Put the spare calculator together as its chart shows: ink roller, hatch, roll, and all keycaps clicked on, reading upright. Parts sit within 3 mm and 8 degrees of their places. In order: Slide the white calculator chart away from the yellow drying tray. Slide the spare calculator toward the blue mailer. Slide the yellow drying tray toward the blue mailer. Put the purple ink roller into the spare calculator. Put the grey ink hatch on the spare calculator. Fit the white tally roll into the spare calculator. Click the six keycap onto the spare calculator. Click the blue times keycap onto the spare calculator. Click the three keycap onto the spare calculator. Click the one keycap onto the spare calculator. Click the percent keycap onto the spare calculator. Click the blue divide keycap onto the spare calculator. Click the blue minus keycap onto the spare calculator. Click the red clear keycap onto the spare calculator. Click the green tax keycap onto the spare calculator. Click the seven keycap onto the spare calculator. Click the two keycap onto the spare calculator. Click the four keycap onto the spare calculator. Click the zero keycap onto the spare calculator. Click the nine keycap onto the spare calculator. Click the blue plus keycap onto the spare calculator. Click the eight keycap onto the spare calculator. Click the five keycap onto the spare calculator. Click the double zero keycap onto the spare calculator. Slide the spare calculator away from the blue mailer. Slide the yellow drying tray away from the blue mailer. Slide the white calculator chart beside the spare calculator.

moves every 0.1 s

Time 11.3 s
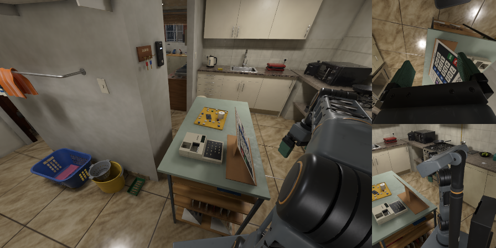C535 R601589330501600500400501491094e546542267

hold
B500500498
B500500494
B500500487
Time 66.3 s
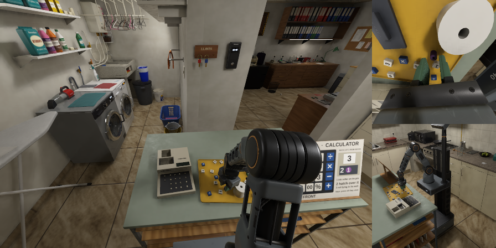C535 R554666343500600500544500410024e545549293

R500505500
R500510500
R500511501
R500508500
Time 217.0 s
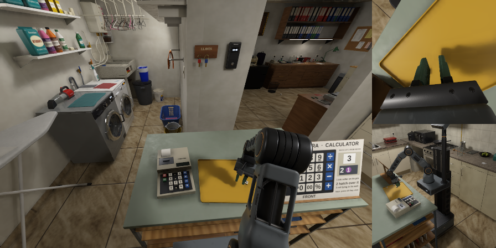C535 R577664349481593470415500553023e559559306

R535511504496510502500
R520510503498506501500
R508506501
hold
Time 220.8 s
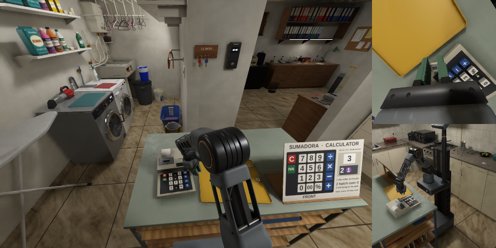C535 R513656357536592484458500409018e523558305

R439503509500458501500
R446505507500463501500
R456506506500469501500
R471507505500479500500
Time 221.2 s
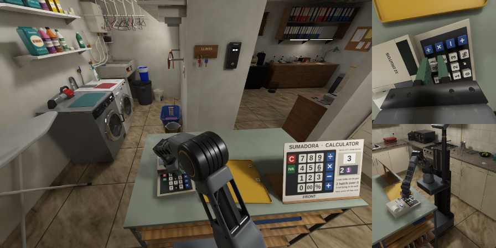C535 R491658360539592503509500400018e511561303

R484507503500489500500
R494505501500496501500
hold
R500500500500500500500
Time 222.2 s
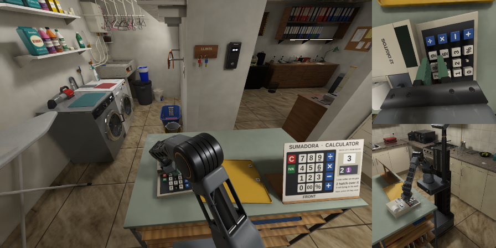C535 R488660361539592506515500401018e508563304

R499508501
R500508500
R501508500
R502508500
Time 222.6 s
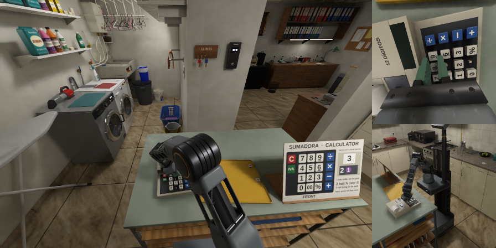C535 R488663361539592506515500401018e507564305

R502509500
hold
hold
R501504500
R500500500
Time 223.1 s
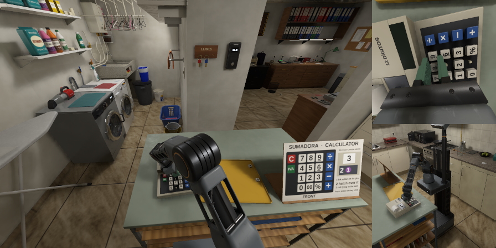C535 R488663361539592506515500401018e507564305

R500499500500500500500
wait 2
R500499500500500500510
R500499500500500500505
hold
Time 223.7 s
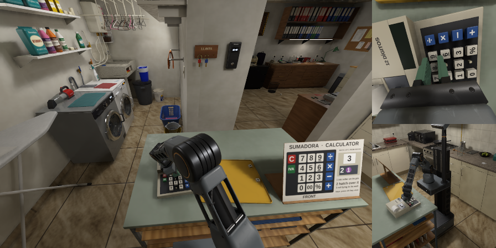C535 R488663361539592506515500401018e508564305

hold
hold
hold
R500498500
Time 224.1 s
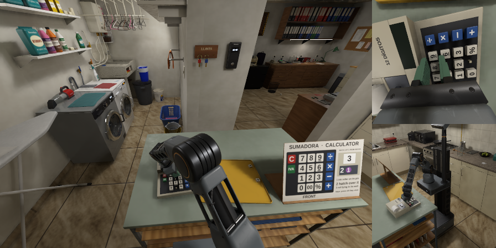C535 R488663361539592506515500401023e508564305

R500494500
R506486501500502500500
R516477502500506501500
R532473504500511501500
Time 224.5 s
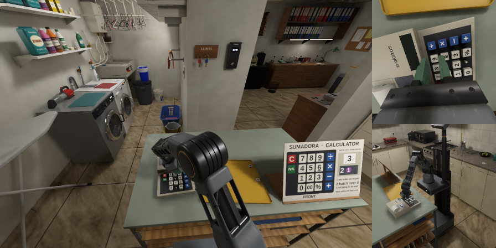C535 R493655361538592504509501400023e511561303

R550475507499517502500
R563482509499522502500
R568488509500524502500
R568493509501524502500
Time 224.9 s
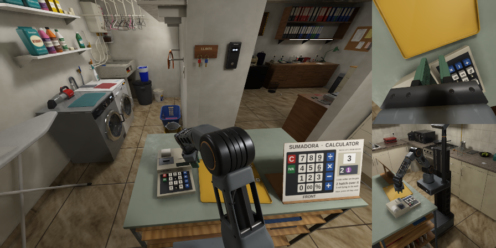C535 R519648365534594492477500403023e524556302

R568497509501524502500
R569500509501524501500
R569502510501524501500
R569504510501524501500
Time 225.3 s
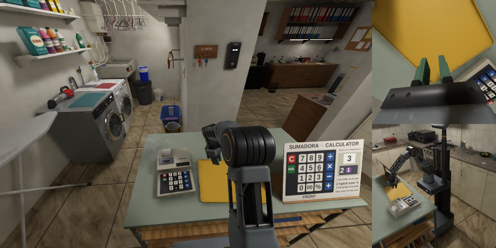C535 R549648369526595482444500417023e537556306

R569506510501524501500
R568509510501523501500
R568512511502523501500
R567515511502524501500
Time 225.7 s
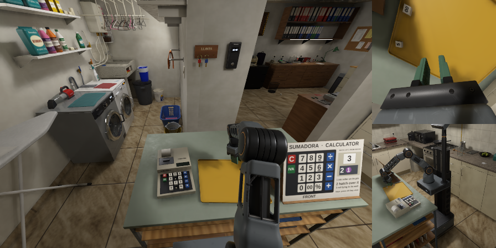C535 R578652373516596476419499441023e551562312

R566519511502523500500
R560524510502521500500
R550528508502517500500
R535527506502512500500
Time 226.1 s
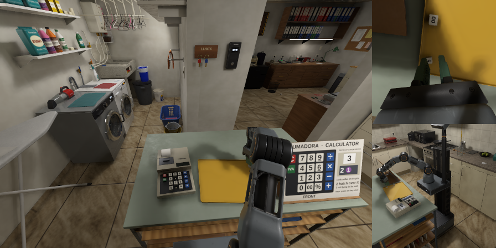C535 R602662377508596475406499467023e566575319

R518523503501506500500
R506515502501502499500
R501507501
hold
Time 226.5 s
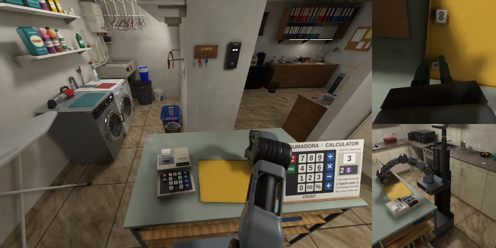C535 R605667377508597476405500470023e569580322

R500500500500500500500
R500500500
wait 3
R499504500
R498507500500499500500
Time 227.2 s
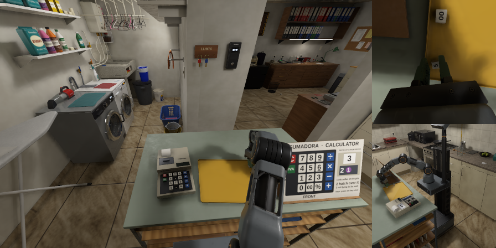C535 R605668377508597476405500470023e569581322

R499509500
R500507500500499500500
R500504500
hold
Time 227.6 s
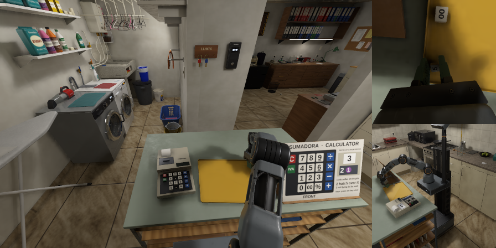C535 R604671377508597476405500469023e569582322

hold
hold
R500500500500500500477
hold
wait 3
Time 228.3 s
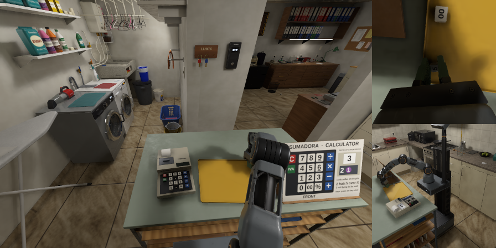C535 R604671377508597476405500469018e569582323

hold
R500497500
R500493500
R494487499500498500500
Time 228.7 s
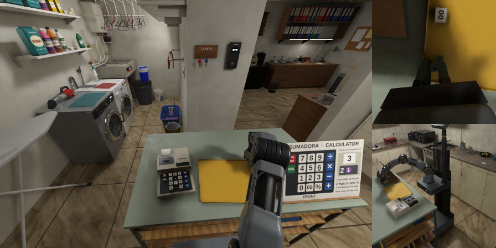C535 R604669377508597476405500468018e569581322

R483482497500494500500
R467480494500488500500
R450482490500483500500
R440485488499479500500
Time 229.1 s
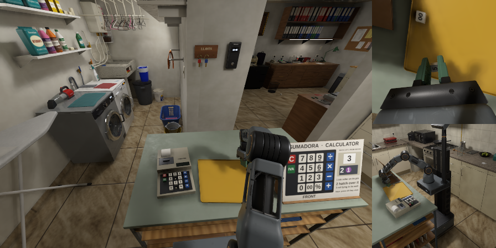C535 R591662375512597478411501454018e561571318

R437488487499478500500
R437491487500478501500
R436494486500477501500
R435495486499477501500
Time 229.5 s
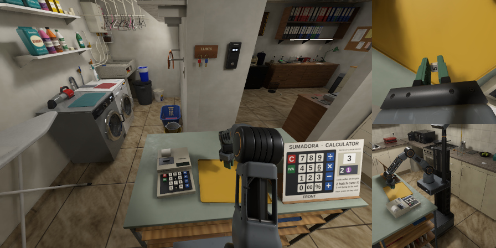C535 R564658369519597483432501427018e546560310

R435496487499478500500
R436497488500478500500
R436498488500477501500
R435499488500477501500
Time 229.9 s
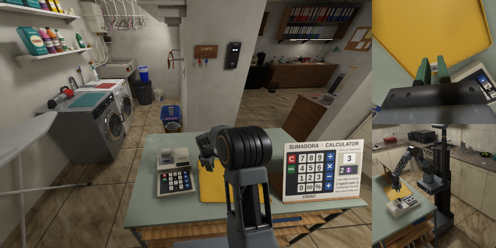C535 R533656363525596491464500407018e534555304

R434500488500477501500
R434501487499478501500
R435503487499478501500
R440504489500479501500
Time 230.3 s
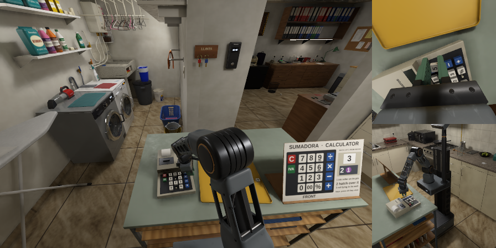C535 R505657357526596499496500400018e522555300

R447505491500481501500
R460507493500486500500
R475508496500492500500
R487506499500496501500
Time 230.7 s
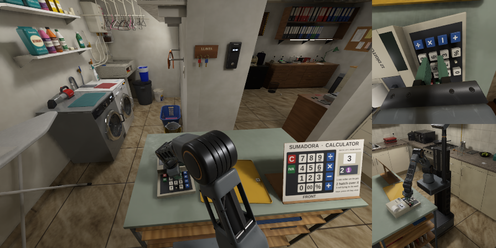C535 R490660354526596504514500401018e514557299

hold
R499500500
hold
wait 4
R501503500
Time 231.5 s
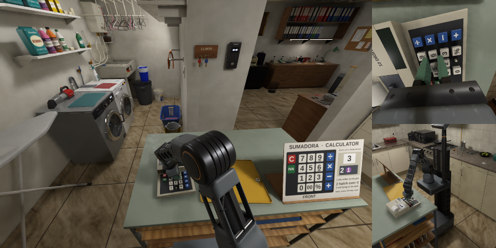C535 R489660354525597504515500401018e513557299

R501506501500500501500
R501506501
R500504500
R500503499
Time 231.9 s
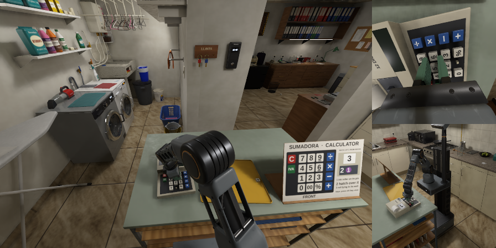C535 R490662354525597504515500401018e513558300

hold
R500500500
hold
R500500500500500500510
R500500500500500500505
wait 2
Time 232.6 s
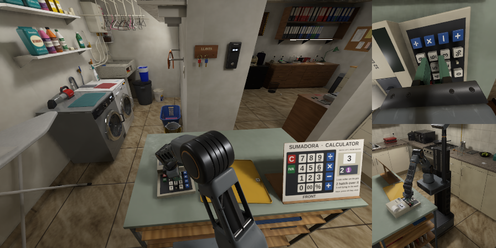C535 R490662354525597504515500401025e513558300

hold
R502498501
R502496501
R502496500
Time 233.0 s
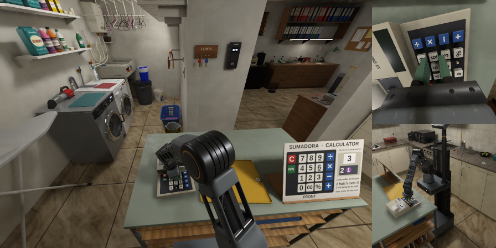C535 R490662355525597504515500401023e513558300

hold
hold
hold
R500500500500500500477
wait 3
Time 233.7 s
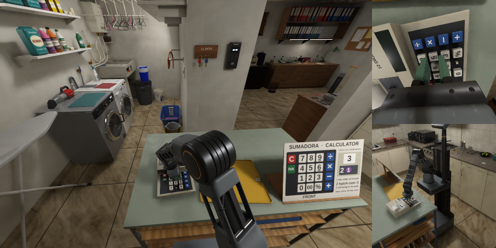C535 R490661354525597504515500401017e514558300

hold
hold
hold
hold
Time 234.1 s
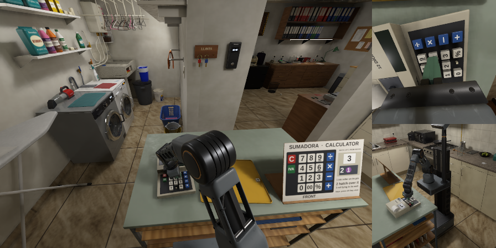C535 R490661354525597504515500401000e514558300

R500502500
R500505500
R500507500
R501508500
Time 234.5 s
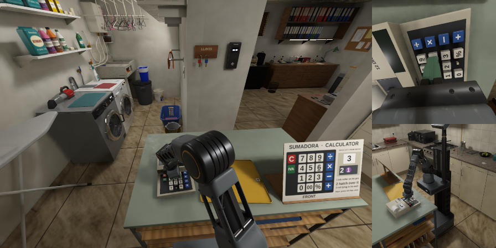C535 R490662355524597504515500401000e513558301

R502509500
R502509500
hold
hold
R502500500499500499523
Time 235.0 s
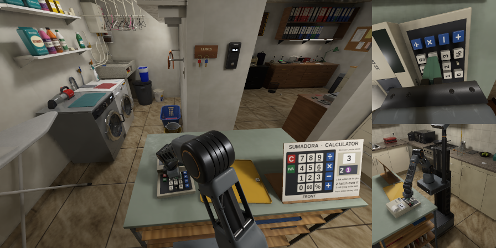C535 R490663355524597504515501401000e513558301

R504492500499503499500
R517488500500513500500
R532488499501526501500
R547493500501539502500
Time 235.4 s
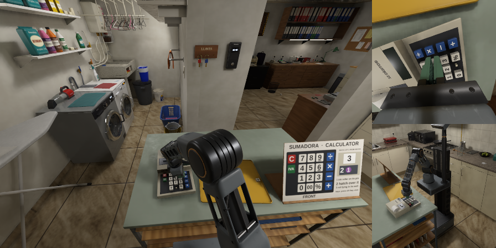C535 R497659354523597499495500400009e518556299

R555496500501547503500
R559499499501550503500
R560501499502551503500
R560502500503551502500
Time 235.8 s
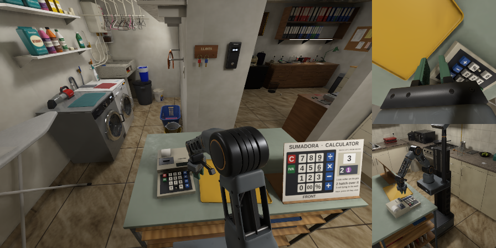C535 R522658354513598487430500429023e531553300

R560502501503550502500
R559503501503550501500
R559504501504551500500
R560504502504551499500
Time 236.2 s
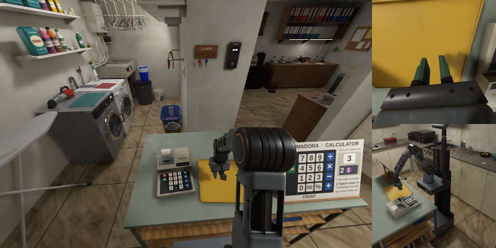C535 R548660354500599488400499497023e543552300

R561505502504550498500
R561506503503550497500
R561507502503550497500
R561507503503550496500
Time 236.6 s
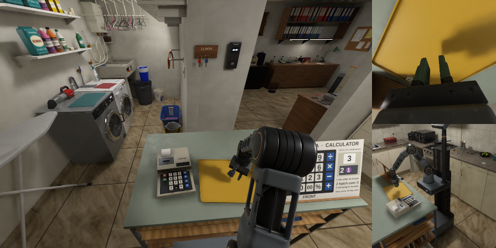C535 R574662355495600495425500567023e555554300

R560508502502550496500
R556509502502546496500
R549510502501539496500
R534510502500527497500
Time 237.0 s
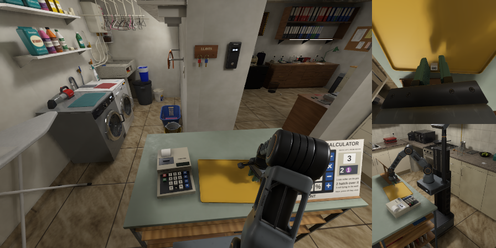C535 R598666356498600500484500599023e566559303

R519509502500516498500
R508506501500507498500
hold
R500500501
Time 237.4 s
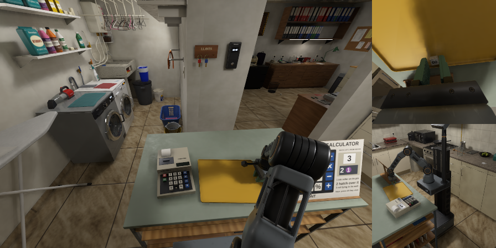C535 R603668356500600500500500600023e569562304

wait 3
R500500500
hold
hold
R500504500500497500500
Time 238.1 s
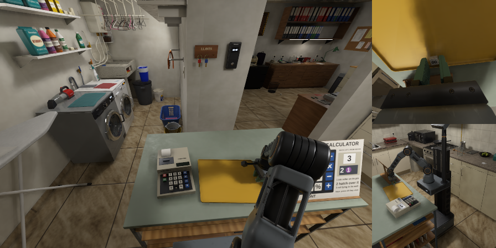C535 R603668356500600500499500600023e569562304

R500508499500495500500
R500509499
R500507500
hold
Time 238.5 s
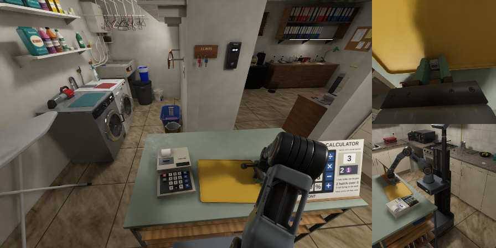C535 R603672356500600500495500600023e570563305

hold
R499500500
hold
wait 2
R500500500500499500477
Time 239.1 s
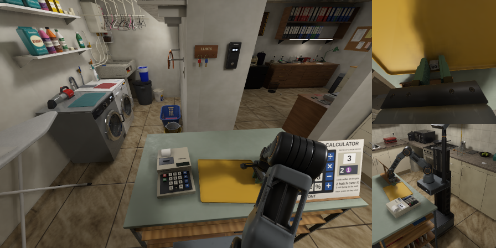C535 R603672356500600500495500600023e570563306

hold
hold
hold
hold
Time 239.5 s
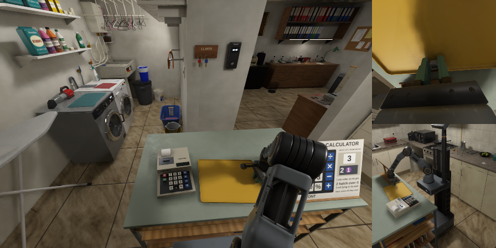C535 R603672356500600500494500600018e570563306

hold
R500498500
R500494500
R494487499500498500500
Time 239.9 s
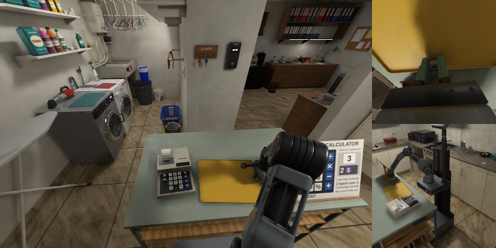C535 R603670356500600500494500600018e569563305

R483481497500493500500
R467480495500486500500
R451482493500480501500
R441485492500476501500
